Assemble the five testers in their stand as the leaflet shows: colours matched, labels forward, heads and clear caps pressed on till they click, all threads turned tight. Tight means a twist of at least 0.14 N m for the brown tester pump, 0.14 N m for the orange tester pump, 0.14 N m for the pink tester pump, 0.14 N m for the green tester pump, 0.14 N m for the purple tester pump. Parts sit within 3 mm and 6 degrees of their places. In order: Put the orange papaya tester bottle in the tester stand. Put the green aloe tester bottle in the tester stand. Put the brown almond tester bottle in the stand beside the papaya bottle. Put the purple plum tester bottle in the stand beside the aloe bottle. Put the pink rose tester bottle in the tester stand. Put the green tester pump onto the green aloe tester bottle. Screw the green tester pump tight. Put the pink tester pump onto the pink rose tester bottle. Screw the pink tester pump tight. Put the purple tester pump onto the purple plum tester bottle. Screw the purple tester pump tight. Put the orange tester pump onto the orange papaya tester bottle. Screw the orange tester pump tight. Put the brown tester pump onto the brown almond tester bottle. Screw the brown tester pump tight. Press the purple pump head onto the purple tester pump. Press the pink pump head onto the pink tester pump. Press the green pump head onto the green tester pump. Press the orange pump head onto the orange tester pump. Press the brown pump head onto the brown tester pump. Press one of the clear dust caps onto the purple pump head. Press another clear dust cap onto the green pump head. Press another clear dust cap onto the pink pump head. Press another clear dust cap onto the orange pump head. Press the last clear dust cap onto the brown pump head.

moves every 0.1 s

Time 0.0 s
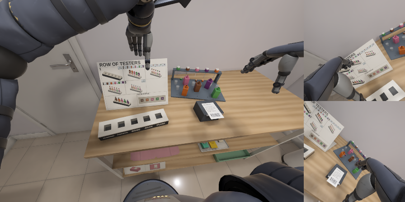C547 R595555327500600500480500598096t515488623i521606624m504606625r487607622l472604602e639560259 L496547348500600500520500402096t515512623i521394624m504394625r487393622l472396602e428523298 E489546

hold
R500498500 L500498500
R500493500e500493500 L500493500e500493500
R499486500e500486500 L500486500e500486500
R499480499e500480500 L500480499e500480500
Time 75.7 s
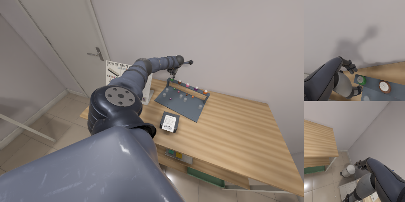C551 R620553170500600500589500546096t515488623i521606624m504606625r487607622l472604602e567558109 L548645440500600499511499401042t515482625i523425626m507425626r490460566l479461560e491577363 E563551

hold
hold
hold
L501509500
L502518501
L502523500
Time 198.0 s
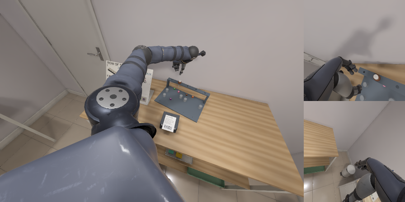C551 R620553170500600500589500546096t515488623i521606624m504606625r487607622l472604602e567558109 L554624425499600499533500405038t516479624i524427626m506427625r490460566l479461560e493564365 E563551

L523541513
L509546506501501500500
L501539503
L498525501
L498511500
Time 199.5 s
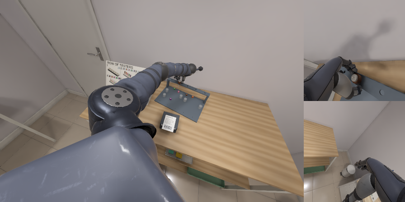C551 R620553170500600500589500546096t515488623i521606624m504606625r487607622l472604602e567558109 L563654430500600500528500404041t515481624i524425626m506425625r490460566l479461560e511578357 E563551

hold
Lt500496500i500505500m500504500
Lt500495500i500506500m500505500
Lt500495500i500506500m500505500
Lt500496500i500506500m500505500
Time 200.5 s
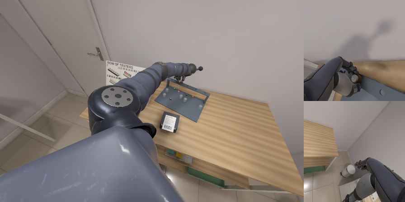C551 R620553170500600500589500546096t515488623i521606624m504606625r487607622l472604602e567558109 L564654430500600500528500404024t515476625i524436626m506437626r490460566l479461560e511578357 E563551

Lt501494499i499505499m500502499
Lt501485497i499509499m500504498r500500498l500500498
Lt501484496i499510498m500504497r500500497
L500498500t501483495i499510497m500506497l501500497
L500488500t502483496m499507497r500500497
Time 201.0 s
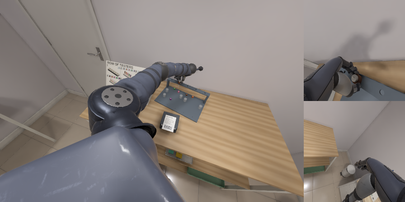C551 R620553170500600500589500546096t515488623i521606624m504606625r487607622l472604602e567558109 L564654430500600500528500404021t514473624i525438626m507437625r490460564l479461558e511578357 E563551

L500475500t502483496i498510497r500500497l501499497
L500463500
L499456499m500507497r500500497l500500498
L495452498500498500500r500500497l500500498
L488454495500495500500t503482495i498511496l500500498
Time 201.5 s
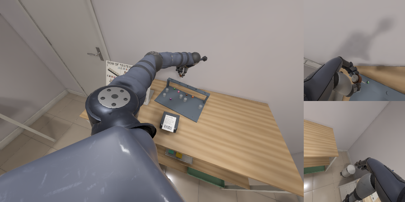C551 R620553170500600500589500546096t515488623i521606624m504606625r487607622l472604602e567558109 L562632429500600501531501405021t514473624i525438626m506438625r490460559l479460554e503569363 E563551

L473469487500490500500t503479494i497512496m500508497r500499497l500499498
L457485480500484500500t503477492i497513495m500509496l500499498
L448495477499480500500t503476492m500510496
L447499477499479500500r500499499l500499499
L448501476499479500500t503477493
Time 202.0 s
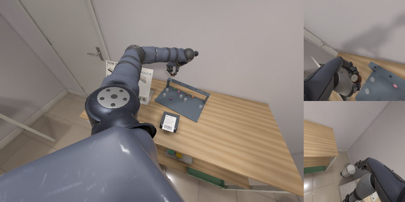C551 R620553170500600500589500546096t515488623i521606624m504606625r487607622l472604602e567558109 L539625418500600501558501419020t515473624i524438626m507438625r490459557l478458551e483563366 E563551

L448502475499479501500
L448502476499479501500r499499499
L448502476499479501500
L448501476499479500500
L447501476499479500500
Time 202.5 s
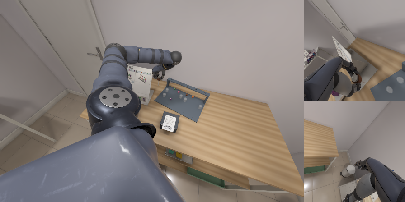C551 R620553170500600500589500546096t515488623i521606624m504606625r487607622l472604602e567558109 L512626405500600501584501446020t515473624i524438626m507438625r490458556l478458551e462561364 E563551

L447501476499480501500
L448501475499480501500
L448501475499479500500
L447501476499478500500
L446501478499478501500
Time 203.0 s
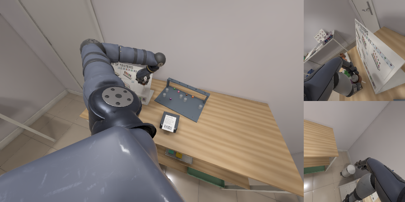C551 R620553170500600500589500546096t515488623i521606624m504606625r487607622l472604602e567558109 L487626393500600501597501477020t515473624i524438626m507438625r490458556l478458551e443554357 E563551

L446501480499477501500e468487481
L446502482499475500500e469490479
L446501484499474500500e470489477
L444501486499474500500e472488476
L444500488500473501500e476490477
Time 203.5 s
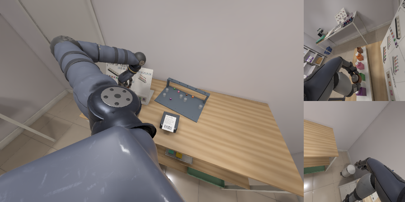C551 R620553170500600500589500546096t515488623i521606624m504606625r487607622l472604602e567558109 L455626383499600499596501526020t515473624i524438626m507438625r490458556l478458551e426548345 E563551

L444500491500471500500e479491478
L443500493499470500500e482494480
L443500496499469500500e487491484
L444501498499469500500e493490490
L443501499500469501500
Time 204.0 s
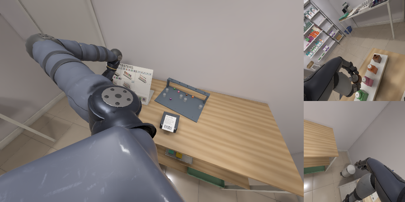C551 R620553170500600500589500546096t515488623i521606624m504606625r487607622l472604602e567558109 L425627381500600498567501574020t515473624i524438626m507438625r490458556l478458551e418543336 E563551

L443500499500468501500
L443500498500468500500
L444501498500469500500e498513501
L447507499500471500500
L454514499500474500500
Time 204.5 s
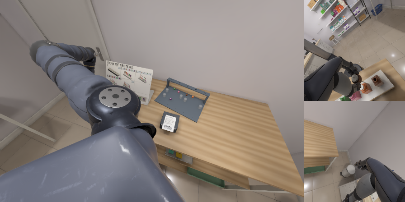C551 R620553170500600500589500546096t515488623i521606624m504606625r487607622l472604602e567558109 L396629380501600498516502599020t515473624i524438626m507438625r490458556l478458551e417547336 E563551

L470520500500483501500
L488522501500493501500
L498516501
hold
hold
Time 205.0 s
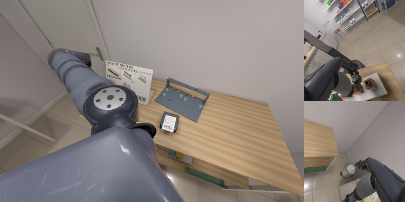C551 R620553170500600500589500546096t515488623i521606624m504606625r487607622l472604602e566558108 L391636379501600498506502600020t515473624i524438626m507438625r490458556l478458551e421556340 E563551

hold
L501502499501500502500
L502506499502500504500
L501512499
L500519499
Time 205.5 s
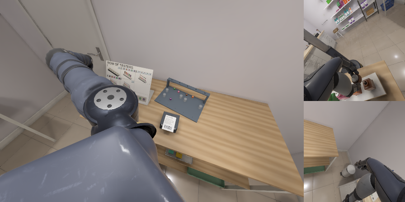C551 R620553170500600500589500546096t515488623i521606624m504606625r487607622l472604602e567558109 L391639379497600500506501600020t515473624i524438626m507438625r490458556l478458551e420555340 E563551

L500526500e505521503
L500528501e505527502
L500525501e504527499
L500518501e502526496
L500510499
